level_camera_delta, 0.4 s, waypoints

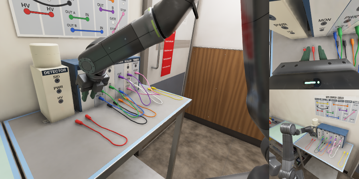R -184 241 523, -37 86 34, 67 0 74, 28. Base. Camera 345, 1 36 93, 100 -3 0

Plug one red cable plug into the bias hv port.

R497504493500500500500 B500500500
